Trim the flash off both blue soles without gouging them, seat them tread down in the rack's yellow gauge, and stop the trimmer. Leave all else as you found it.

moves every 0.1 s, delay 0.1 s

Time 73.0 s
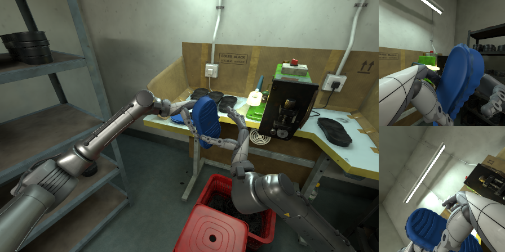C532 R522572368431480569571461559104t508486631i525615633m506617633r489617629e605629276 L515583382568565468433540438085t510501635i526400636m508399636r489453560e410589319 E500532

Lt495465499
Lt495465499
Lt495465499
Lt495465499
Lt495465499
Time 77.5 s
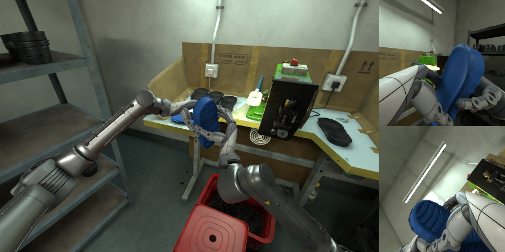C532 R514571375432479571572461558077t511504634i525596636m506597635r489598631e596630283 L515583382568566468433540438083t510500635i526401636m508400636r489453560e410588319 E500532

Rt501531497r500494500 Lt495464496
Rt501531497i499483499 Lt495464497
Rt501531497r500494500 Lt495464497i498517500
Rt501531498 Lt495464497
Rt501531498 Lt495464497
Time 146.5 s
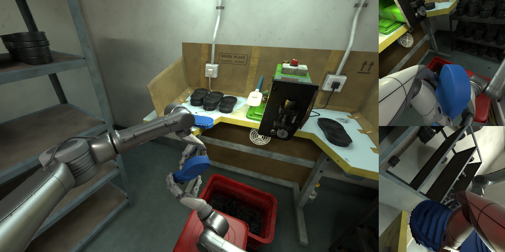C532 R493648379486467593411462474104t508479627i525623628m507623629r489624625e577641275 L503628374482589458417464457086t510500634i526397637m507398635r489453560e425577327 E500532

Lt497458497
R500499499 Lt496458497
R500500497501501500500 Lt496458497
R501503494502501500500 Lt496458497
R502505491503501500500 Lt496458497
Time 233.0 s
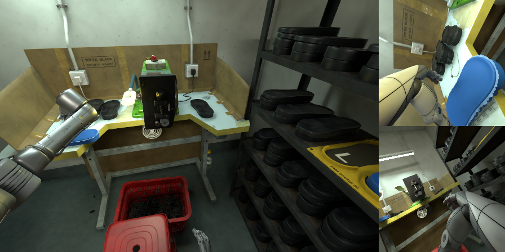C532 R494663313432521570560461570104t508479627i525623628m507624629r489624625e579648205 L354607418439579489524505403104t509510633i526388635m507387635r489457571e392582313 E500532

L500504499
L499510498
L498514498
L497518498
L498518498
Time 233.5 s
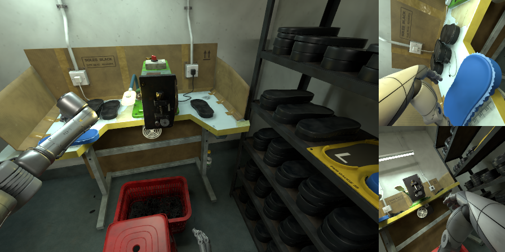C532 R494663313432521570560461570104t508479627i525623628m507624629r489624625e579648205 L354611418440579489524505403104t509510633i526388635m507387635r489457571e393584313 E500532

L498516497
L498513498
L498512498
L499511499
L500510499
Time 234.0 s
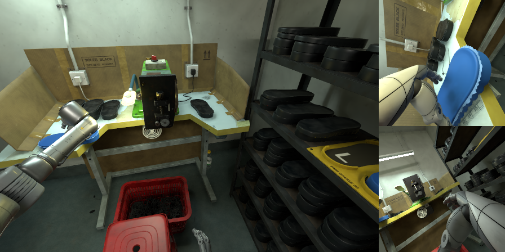C532 R494663313432521570560461570104t508479627i525623628m507624629r489624625e579648205 L352620418439579489524505403104t509510633i526388635m507387635r489457571e394587312 E500532

L500506499
L500502499
hold
hold
L501498498
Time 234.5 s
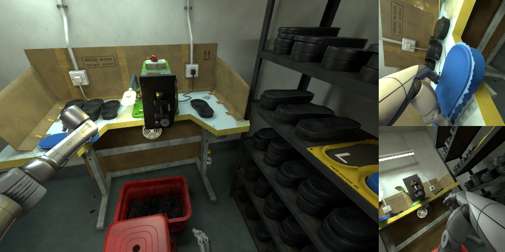C532 R494663313432521570560461570104t508479627i525623628m507624629r489624625e579648205 L352624418439579489524505403104t509510633i526388635m507387635r489457571e394588312 E500532

hold
hold
hold
hold
hold
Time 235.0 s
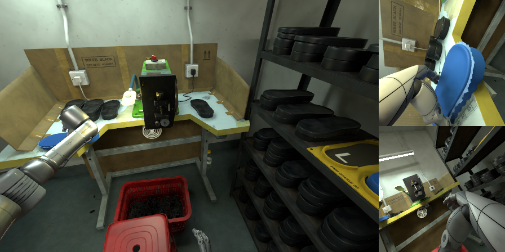C532 R494663313432521570560461570104t508479627i525623628m507624629r489624625e579648205 L352624418439579489524505403104t509510633i526388635m507387635r489457571e394589311 E500532

hold
L501498499
hold
hold
L501498499
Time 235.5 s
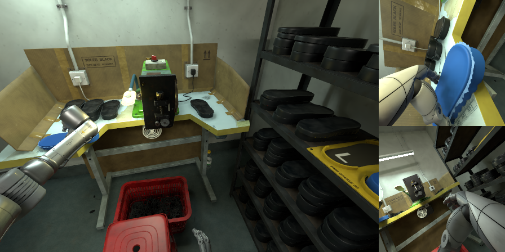C532 R494663313432521570560461570104t508479627i525623628m507624629r489624625e579648205 L352624418439579489524505403104t509510633i526388635m507387635r489457571e394589311 E500532

Lt501494501i500505501m499503500
Lt501492501i500507501m499505500
Li500506500m500505500
Lt500500501i500504500m500505500
Lt500501500i500499500m500505500
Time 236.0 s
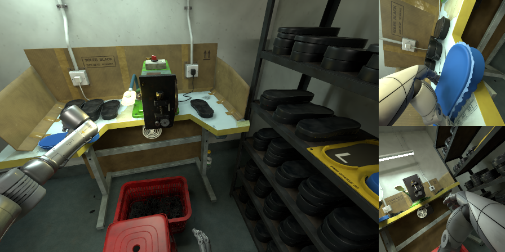C532 R494663313432521570560461570104t508479627i525623628m507624629r489624625e579648205 L352624418439579489524505403096t510505633i526393635m507392635r489457571e394589311 E500532

Lt501487501i500505501r500500499
Lt502470501i499513502m500510501r500500497
Lt502457499i499520502m500518500
Lt502459498i499520501m500520499r500500497
Lt502460497i498521501r500500497
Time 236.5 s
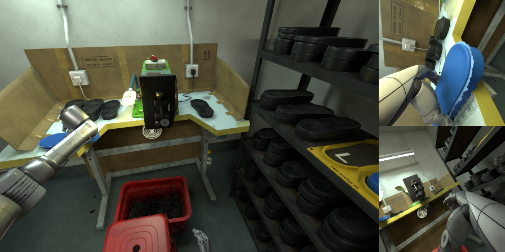C532 R494663313432521570560461570104t508479627i525623628m507624629r489624625e579648205 L352624418439579489524505403091t510501634i526395636m507394635r489457569e394589311 E500532

Lt501461497i498520501r500500497
Lt501462497m499519499r500500497
Lt501463497r500499497
Lt501463497r500499497
L501497499t501463497r500499497
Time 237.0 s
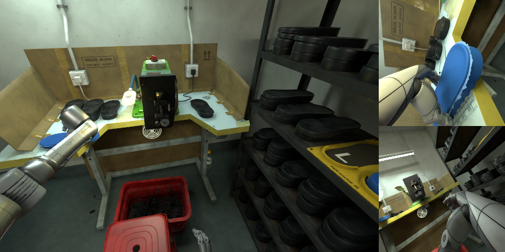C532 R494663313432521570560461570104t508479627i525623628m507624629r489624625e579648205 L352624418439579489524505403086t511498634i526397636m507396635r489456564e394588311 E500532

L501491499t501463497
L501482498t500463497r500499498
L502469497501501500500t500463497
L505462494501503499500t500463497r500498499e485489495
L513468487503509497500t500463497e472498481
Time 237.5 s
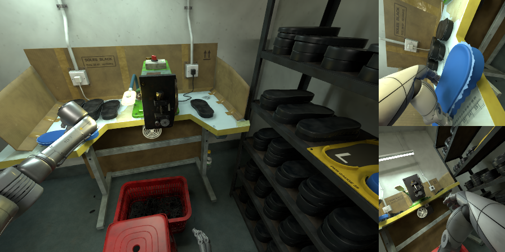C532 R494663313432521570560462570104t508479627i525623628m507624629r489624625e580648205 L352618417439579489524505403086t511498634i526397636m507396635r489455561e392587311 E500532

L521480478504516495500t500463497
L528489469503522493500t500463497
L534492465502526492500t500463497
L540491464499528491500t500464497
L544488466496529491500t499464497
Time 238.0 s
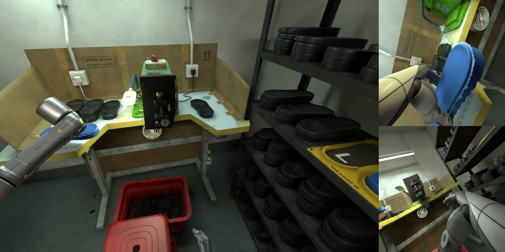C532 R494663313432521570560461570104t508479627i525623628m507624629r489624625e580648205 L363608407446584511494510401086t511498634i526397636m507396635r489453560e374591294 E500532

L548484468492529491500t499464497
L551482470489528491500t499463497
L554479473486526491500t499463497
L557478476484524491500t499464497
L559477480483522490500t499464497
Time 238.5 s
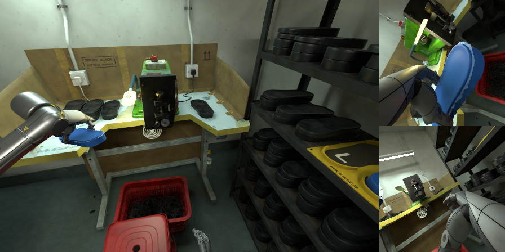C532 R494663313432521570560461570104t508479627i525623628m507624629r489624625e580648205 L389601392468592520449501414086t511498634i526397636m507396635r489453560e365585285 E500532

L560478483482519489500t499464497i499520501
L561478486482516489500t499464497
L562479488483513488500t498464497
L563480491483511487500t498464497m500518499
L563482493484508487500t498464497
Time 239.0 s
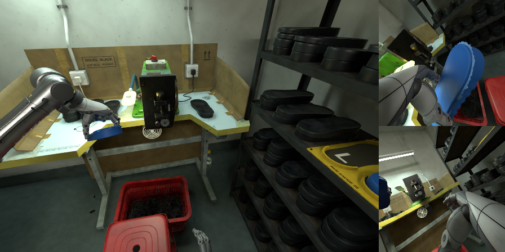C532 R494663313432521570560462570104t508479627i525623628m507624629r489624625e579648205 L420591383488599499423491436086t510499634i526397636m507396635r489453560e373577299 E500532

L564484495485506486500t498464497
L564487496486505485500t498464497
L563489497488503484500t498464497
L564490499489501483500t498464497
L563492500491499482500t498464497
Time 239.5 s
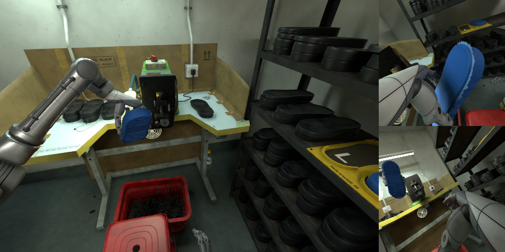C532 R494663313432521570560462570104t508479627i525623628m507624629r489624625e579648205 L453584380512596474415496448086t510499634i526397636m507396635r489453560e390576313 E500532

L563494500493499482500t498464497
L563497501494498481500t498464497
L563498502495496480500t498464497
L563500503497495480500t498464497
L561501503499494480500t498464497
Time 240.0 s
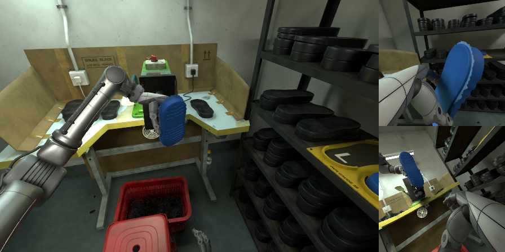C532 R494663313432521570560462570104t508479627i525623628m507624629r489624625e579648205 L486581381542583463418516445086t510499634i526397636m507396635r489453560e406585319 E500532

L555503503500494481500t498464497
L546503502501495484500t498463497
L532503501501496489500t498463497
L520502501501497493500t498463497
L508501500501498496500t498463497
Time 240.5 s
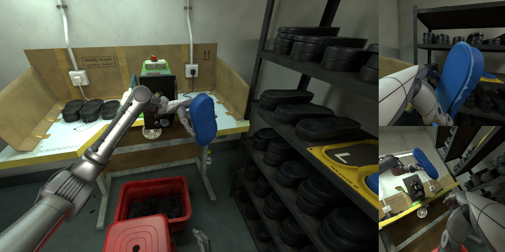C532 R494663313432521570560462570104t508479627i525623628m507624629r489624625e579648205 L513582382566567466430538439086t510499634i526397636m507396635r489453560e421598318 E500532

Lt498463497
Lt498463497
Lt498463497
Lt498464497
Lt498464497
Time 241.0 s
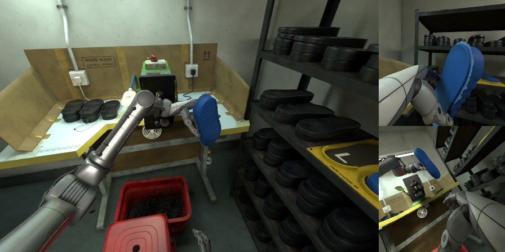C532 R494663313432521570560462570104t508479627i525623628m507624629r489624625e579648205 L515583383569565468433540438086t510499634i526397636m507396635r489453560e422600318 E500532

Lt497464497
L499499499t497463497
Lt497463497i499519501
Lt497463497
Lt497463497
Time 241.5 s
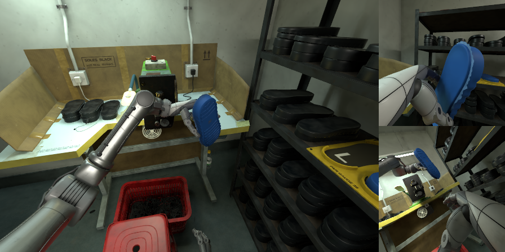C532 R494663313432521570560462570104t508479627i525623628m507624629r489624625e579648205 L515583383569565468433540438086t510499634i527397636m507396635r489453560e422600317 E500532

Lt497463497
Lt497463497i498519501
Lt497463497 B500500504
Lt497463497 B500500513
Lt497463497 B500500526
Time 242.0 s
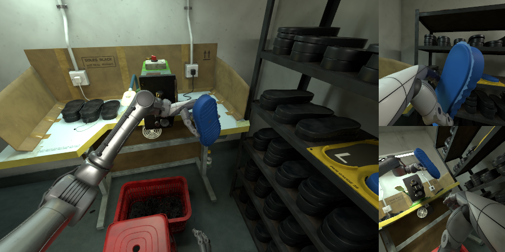C532 R494663313432521570560462570104t508479627i525623628m507624629r489624625e579648205 L515583383569565468433540438086t510499634i527397636m508396635r489453560e422600317 E500532

Lt497464497 B500500539
Lt497464497 B500500551
Lt497464497 B500500562
Lt497463497 B500500570
L500499499t497463497 B500500575
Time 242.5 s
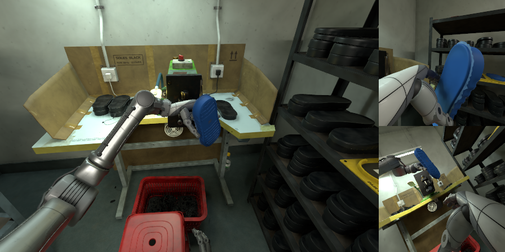C532 R494663313432521570560462570104t508479627i525623628m507624629r489624625e579648205 L515583383569565468433540438086t510499634i527398636m508396635r489453560e422600317 E500532

Lt497464497 B500500578
Lt497464497 B500500580
Lt497464497 B500500579
Lt497463497 B500500574
Lt497463497 B500500567
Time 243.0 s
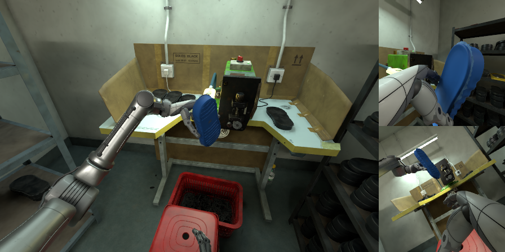C532 R494663313432521570560462570104t508479627i525623628m507624629r489624625e579648205 L515583383569565468433540438086t510499634i527398636m508396635r489453560e422600317 E500532

Lt497463497 B500500559
Lt497464497 B500500549
Lt497464497 B500500537
Lt497463497 B500500523
Lt497463497
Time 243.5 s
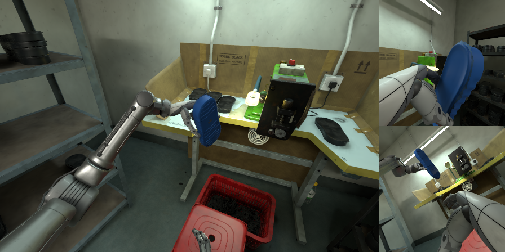C532 R494663313432521570560462570104t508479627i525623628m507624629r489624625e579648205 L515583383569565468433541438086t510499634i527398636m508396635r489453560e422600318 E500532

Lt497463497
Lt497463497
Lt497464497
Lt497464497
Lt497464497
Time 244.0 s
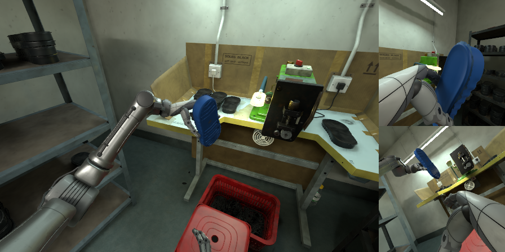C532 R494663313432521570560462570104t508479627i525623628m507624629r489624625e579648205 L515583383569565468433540438086t510499634i527398636m508396635r489453560e422600317 E500532

Lt497463497
Lt497463497
Lt497463497
Lt497463497
Lt497464497
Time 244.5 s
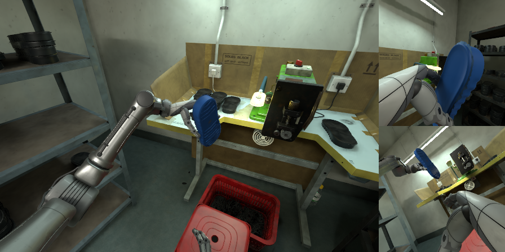C532 R494663313432521570560462570104t508479627i525623628m507624629r489624625e579648205 L515583383569565468433540438086t510499634i527398636m508396635r489453560e422600318 E500532

Lt497464497
R500499502t500503502i500497502m500495503r500497502 Lt497464497
R501499508502499501500t501505503i500496503m500494504r500495503 Lt497463497
R503497518503499501500t500503502i500496503m500494503r500495503 Lt497463497
R506495530505499502500t500501500i500495503m500496502r500496503 Lt497463497
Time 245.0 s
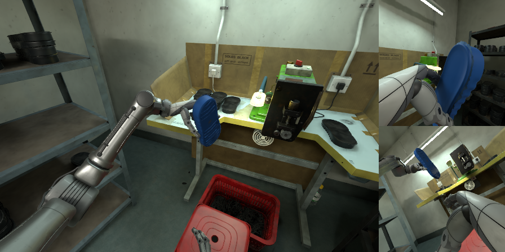C532 R494663314431520570560461570104t508481628i525621630m507620632r489621627e579648207 L515583383569565468433540438086t510499634i527398636m508396635r489453560e422600318 E500532

R508489540507499503500t500502501 Lt497464497
R510481547508498504500t499498499r500498501 Lt497464497
R513472549508499504500t499510502i500492503m500496501 Lt497464497
R515466547507500504500t500503502i500500501m499500500e506501540 Lt497463497
R516460542507501504500t500507502i500498501m500498500 Lt497463497
